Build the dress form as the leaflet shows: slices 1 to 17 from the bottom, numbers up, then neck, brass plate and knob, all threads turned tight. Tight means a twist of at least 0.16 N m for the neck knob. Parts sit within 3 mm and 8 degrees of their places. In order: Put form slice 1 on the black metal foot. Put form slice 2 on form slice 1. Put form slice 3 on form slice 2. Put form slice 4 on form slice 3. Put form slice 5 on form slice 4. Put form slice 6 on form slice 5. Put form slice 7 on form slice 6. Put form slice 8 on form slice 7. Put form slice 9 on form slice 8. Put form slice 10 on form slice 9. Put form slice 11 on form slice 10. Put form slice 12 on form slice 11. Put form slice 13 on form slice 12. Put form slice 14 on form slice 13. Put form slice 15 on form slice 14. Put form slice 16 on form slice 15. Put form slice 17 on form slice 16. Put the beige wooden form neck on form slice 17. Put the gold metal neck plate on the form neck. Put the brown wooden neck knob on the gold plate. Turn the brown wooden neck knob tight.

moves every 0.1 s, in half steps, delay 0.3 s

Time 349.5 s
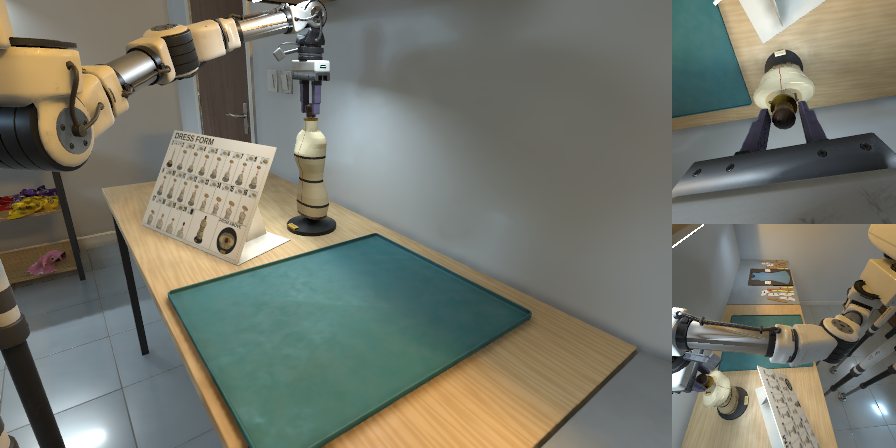C522 R483530520500600500421500562040e417496462

R502500500500380500500
R500500500500382500500e498494498
R500500500500382500500
R500500500500388498486e496490498
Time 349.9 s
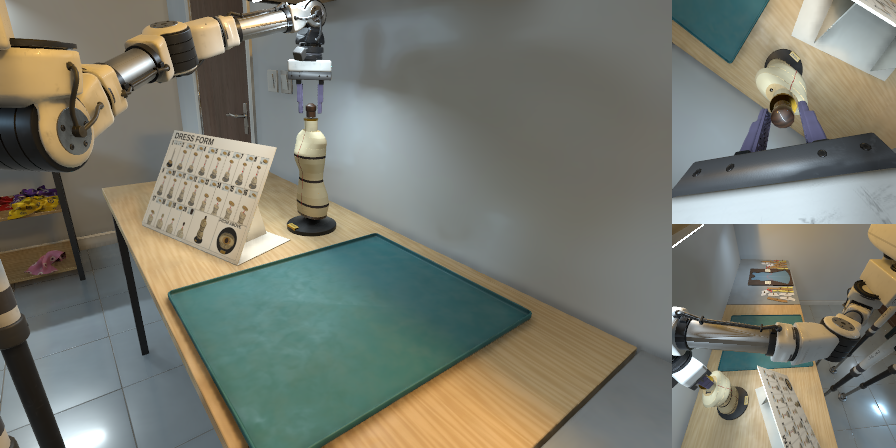C522 R483530520500600501403501477040e417495462

R500500500500430498500
R500500500500474500500
hold
R498500498500508500500
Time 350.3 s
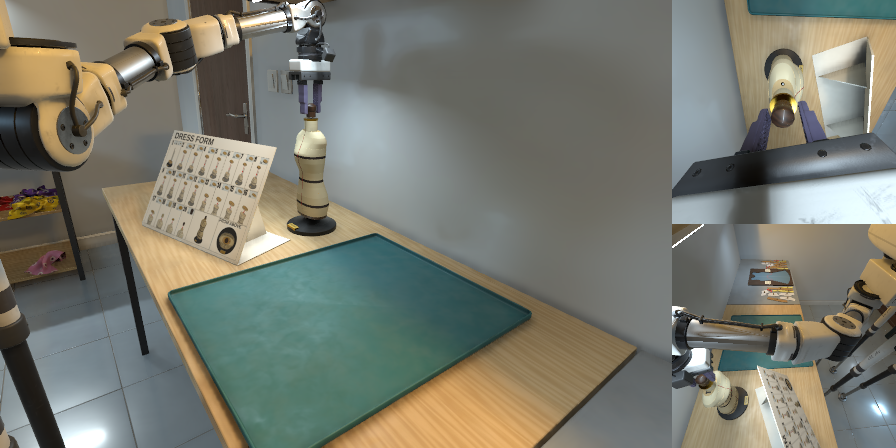C522 R483530520501600501450501413040e416493462

R498502498500550500500
R498502498500596502500
R498502498500618502500e502506502
R498502498498622502500
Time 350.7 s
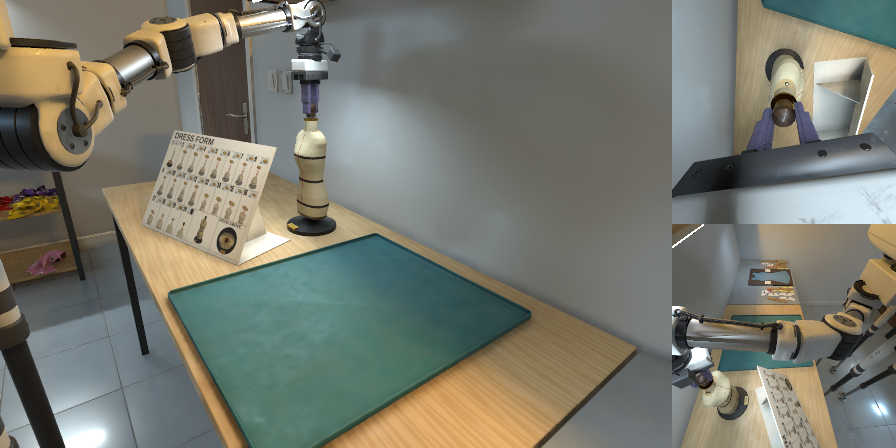C522 R483530520501600501449502414029e416493462

R498502498498622502500e502508500
R498502498498622502500
R498502498500622502500e502504502
R496504496500624502500
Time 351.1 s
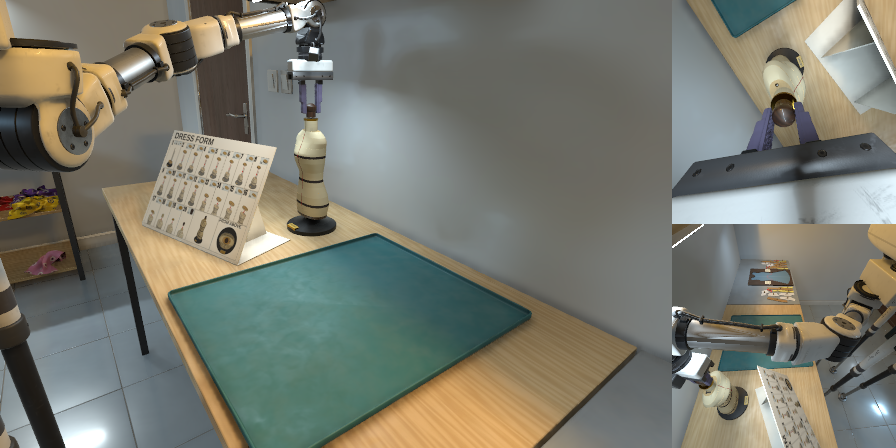C522 R483530520501600501402501481029e417495462

R496504498500624502500e498504502
R496504498498622502500
R496504498498622502500
R496504498500622502500e498504502
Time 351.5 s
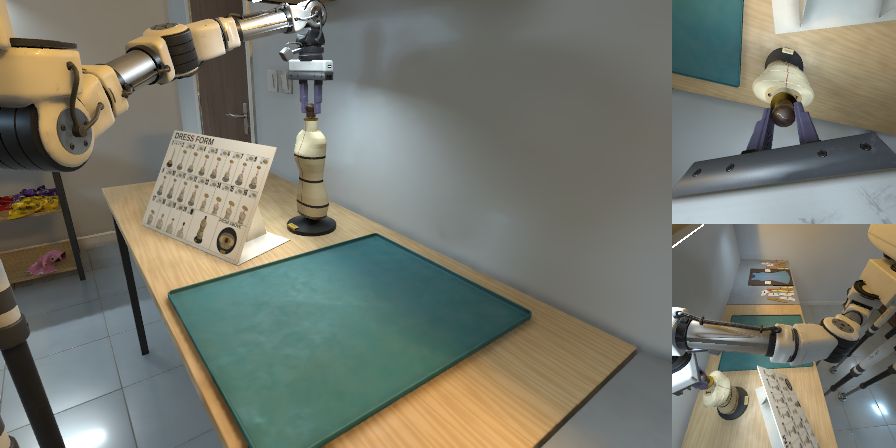C522 R483530520501600501424500565029e417496463

R496504498500622502500
R496504498500622502500e498502502
R496504500500622502500
R496504500500622500500
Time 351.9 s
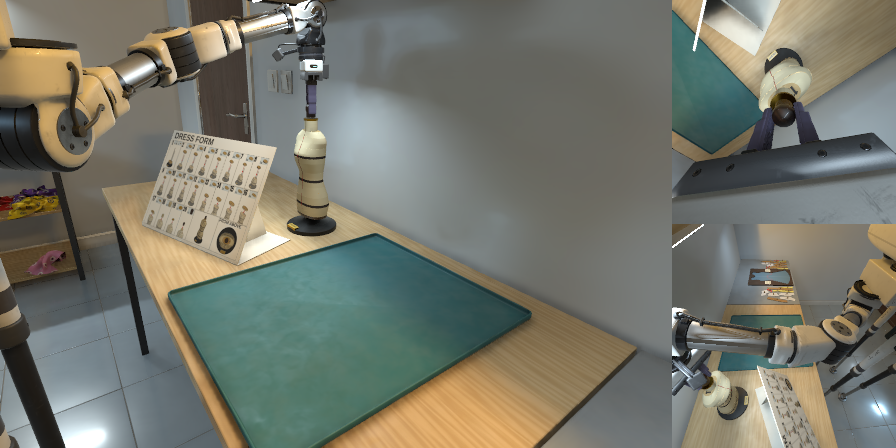C522 R483530520501600501502499600029e417497463

R496504500500622500500e496506504
R496504500500622502500
R496504500500622502500e496502500
R496504500500624502500
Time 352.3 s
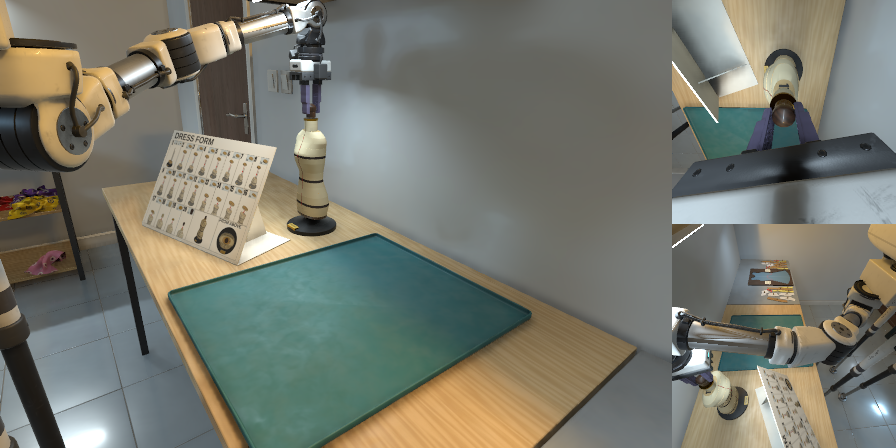C522 R483530520501600501579499561029e417498463

R496506500500624502500e498502502
R498506500500614502500
R498506500498572502500
R498506500498528502500
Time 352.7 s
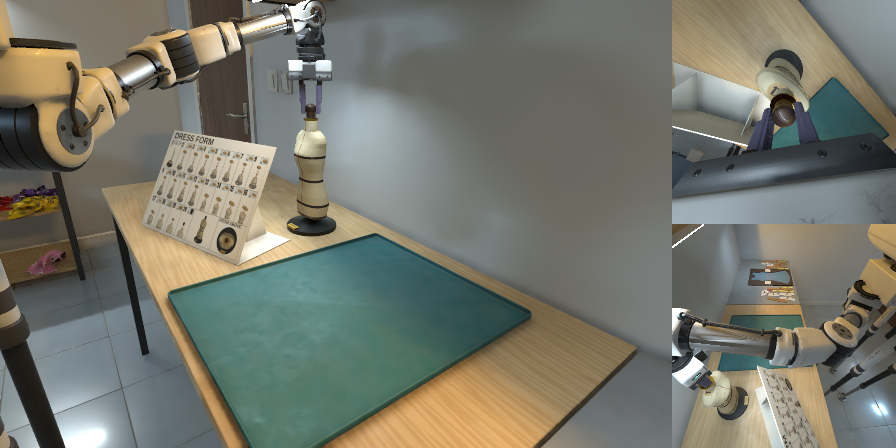C522 R483530520501600502597499476029e416498463

hold
R498506500500502500500
hold
hold
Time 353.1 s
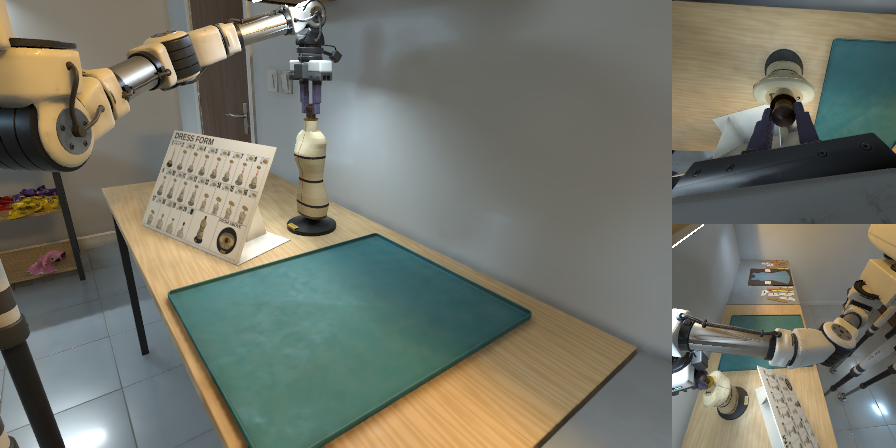C522 R483530520501600501578500438029e417499463

R498506500500502502511
hold
hold
R498506500498500500500
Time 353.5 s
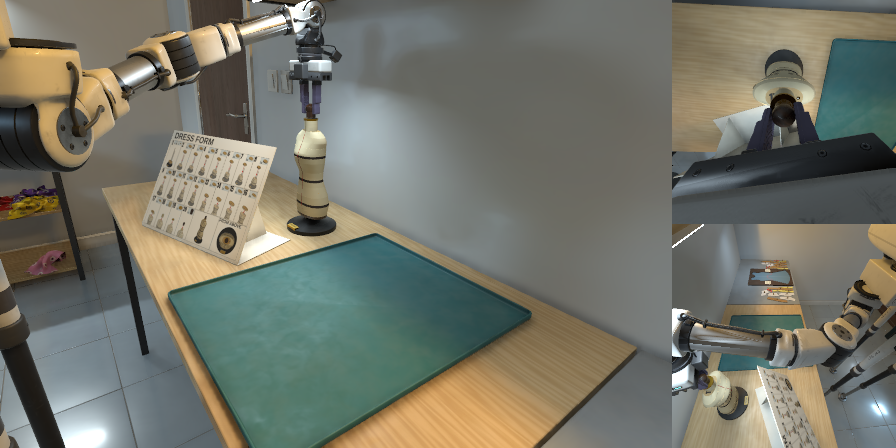C522 R483530520501600501578500438029e416499463

hold
hold
R500498500500494500500
R500496500500454500500
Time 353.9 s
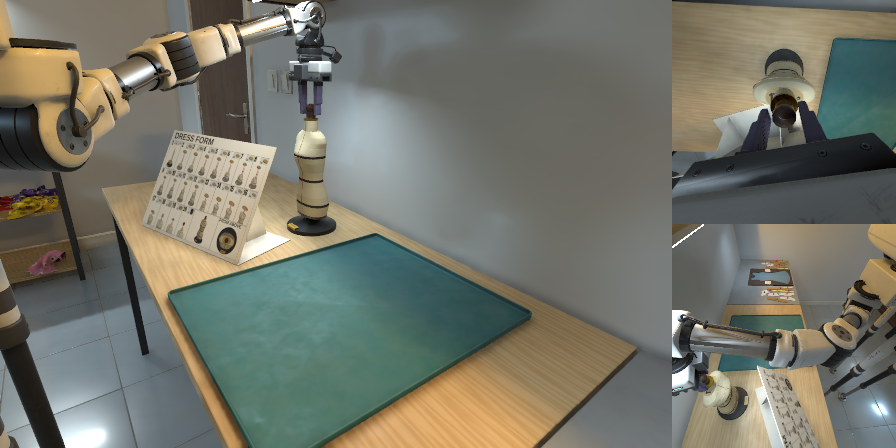C522 R483531520501600501578500438040e416499464

R500494500500410500500e502490498
R500496500500390500500
R500496500500386500500
R500500500500386500500e502494500
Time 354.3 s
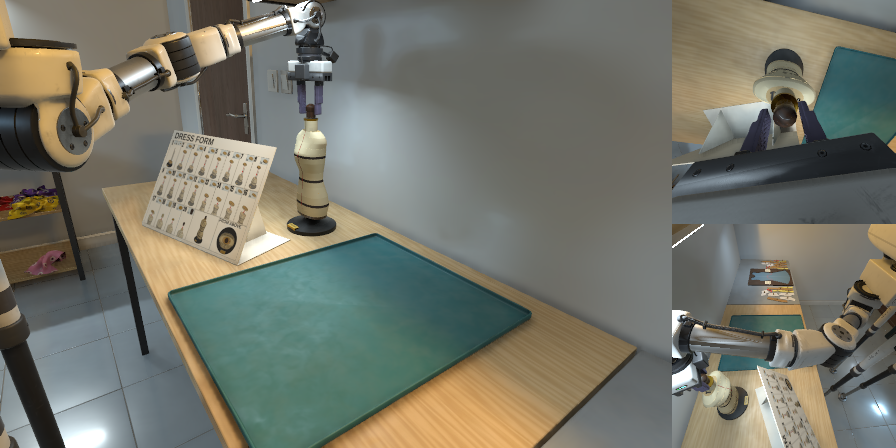C522 R483531520501600501594500467040e416498463

R500500500500386500500
R500498500500386500500
R500500500500384500500e502494498
R500500500500384500500
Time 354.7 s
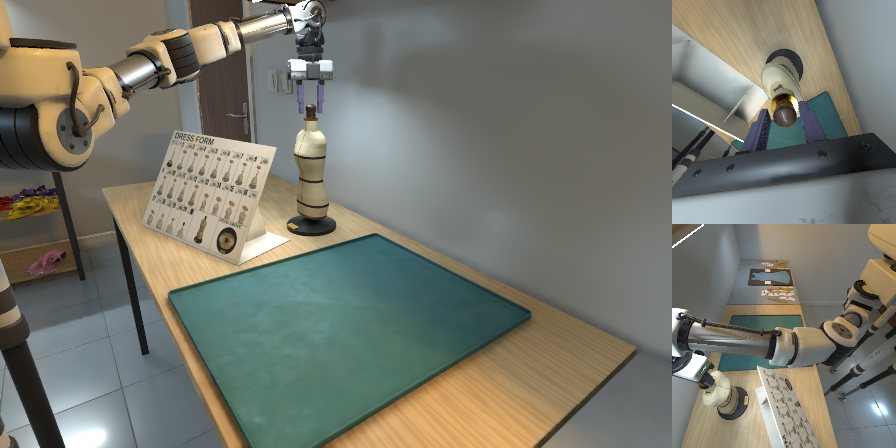C522 R483530520500600501587499549040e416497463

R500500500500386500500
R500500500498386500500e502496496
R500502500498386500500
R500500500500386500500
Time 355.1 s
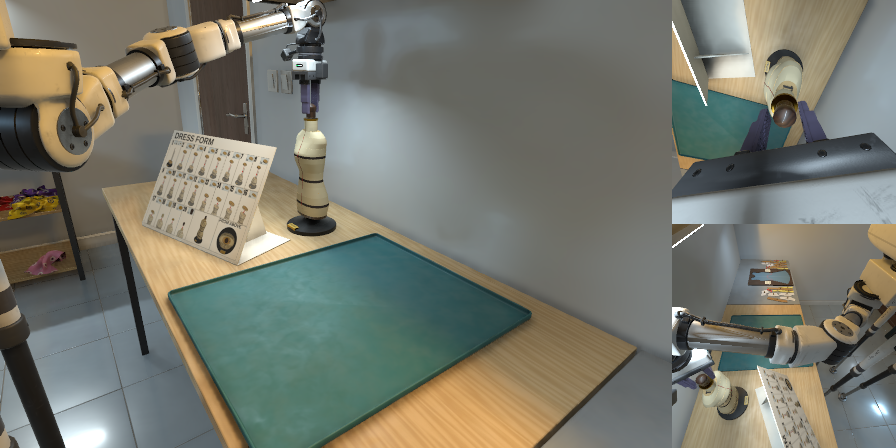C522 R483530520500600501520499598040e417497463

R500500500500386500500e498494498
R500500500500386500500
R500498500500384500500
R500500500500384500500e498494498
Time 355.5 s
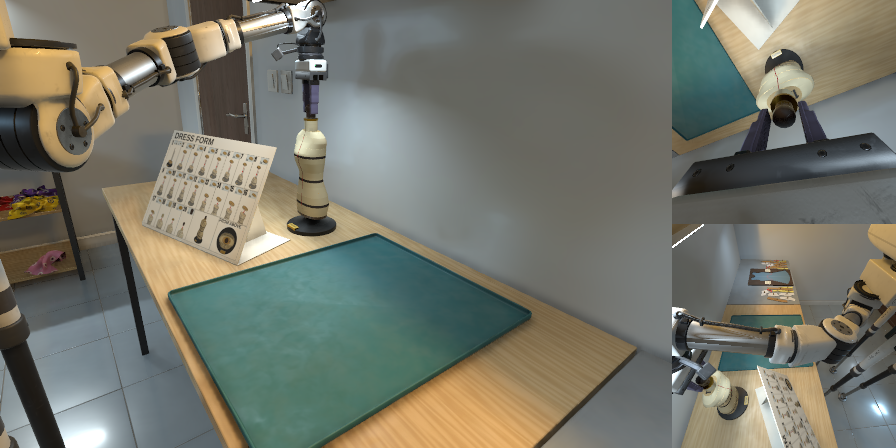C522 R483530520500600500439500580040e417496463

R500500500500386500500
R500500500500386500500
R500500500500386500500e498494496
R500500500500386500500
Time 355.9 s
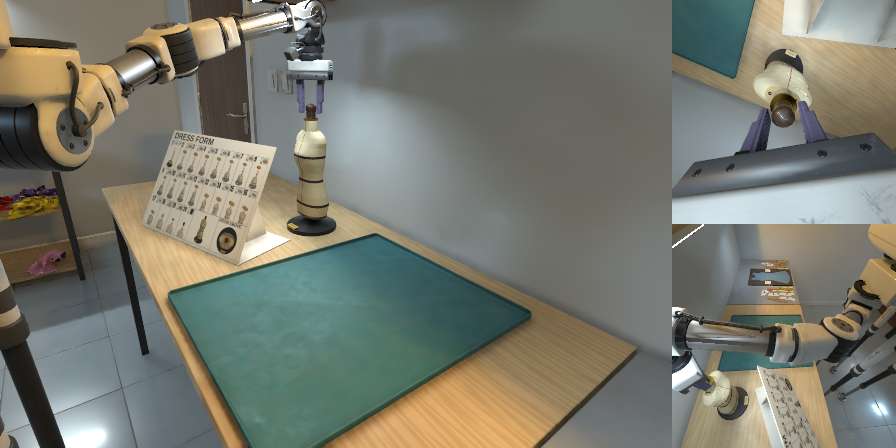C522 R483530520500600501400500506040e417495462

R500500500500386500500
R500500500500386498500e498492500
R500500500500384498500
R500500500500384500500
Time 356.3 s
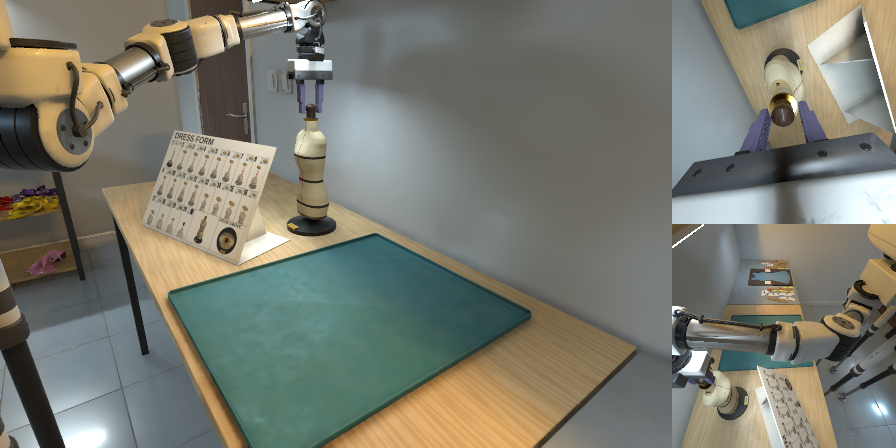C522 R483530520500600501430501429040e417494462

R500502500500394500460e502492498
R500502500500434500500
R500498500500476500500
R500498500500496500500
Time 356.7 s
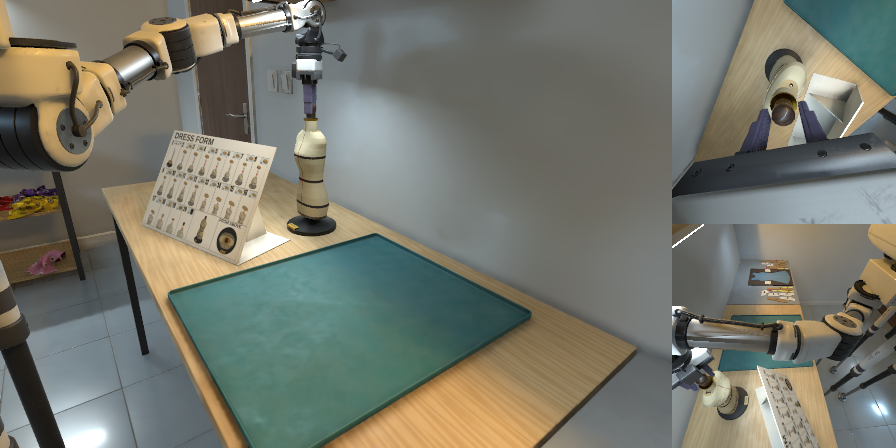C522 R483530520501600501505501400040e416492461

hold
hold
R500500500500508500500
R500500500500546500500
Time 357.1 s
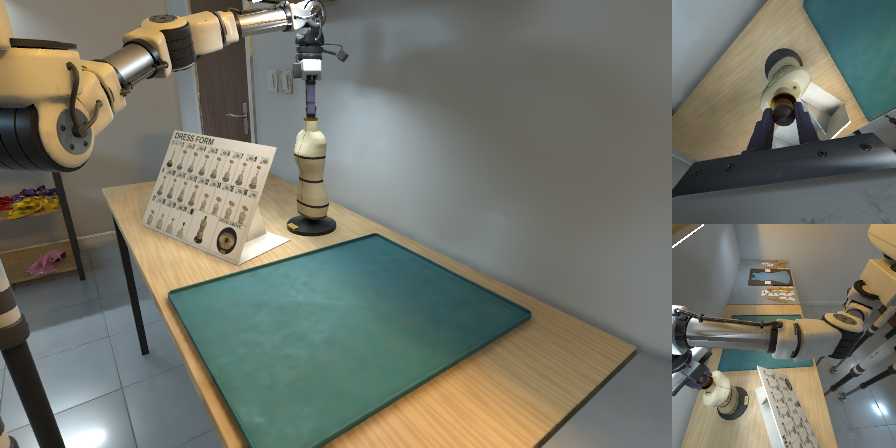C522 R483530520501600501516501401028e416492461

R500502500500586500500
R500502500500604500500e500504502
R500502500500608500500
R500502498500610500500
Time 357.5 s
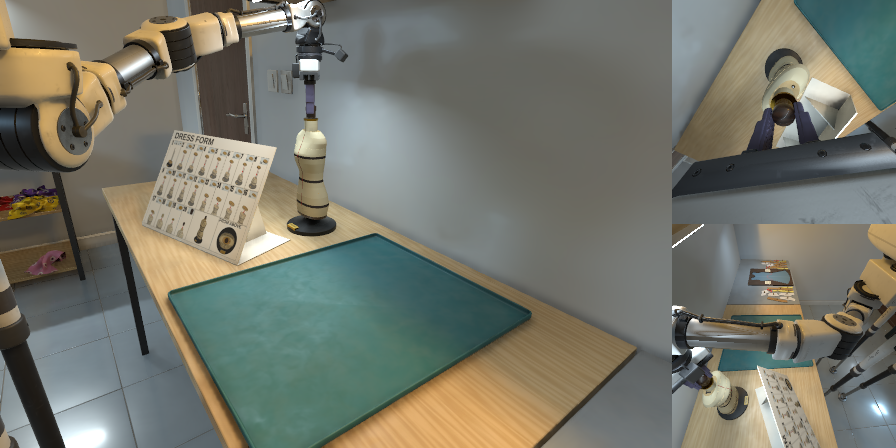C522 R483530520501600501483501401028e416493462

R500504498500610500500e498504502
R500504498500608500500
R500504498500608500500
R500504498500610500500e498506502
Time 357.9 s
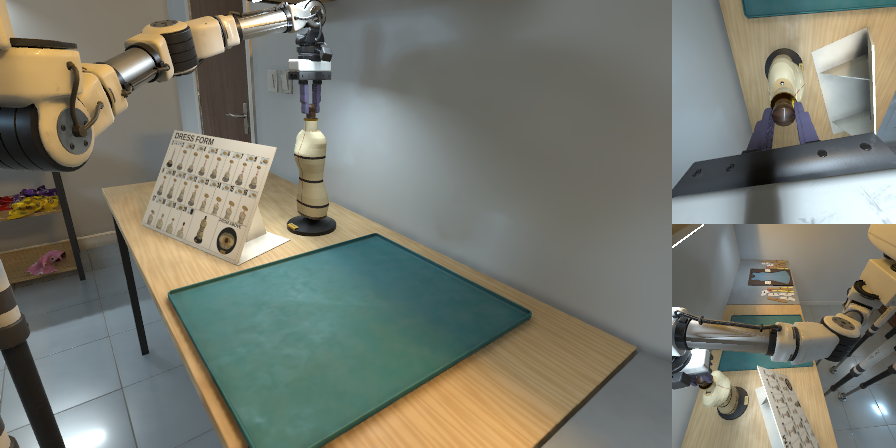C522 R483530520501600501417501444028e417494462

R498504498500610500500
R498506496500610500500
R498506496500610500500e496504504
R498506498498608502500
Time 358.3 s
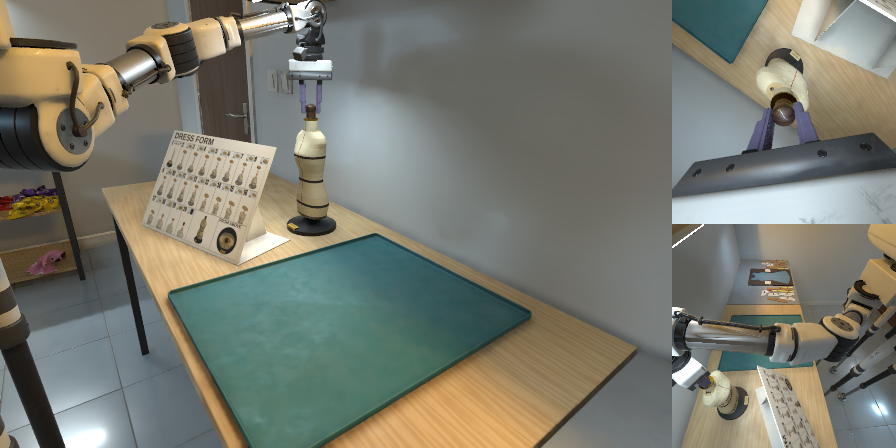C522 R483530520501600501402500521028e417495462

R496506498500608502500
R496508498500610502500e494506502
R496508498500610502500e496502502
R496508500500608502500e496506502
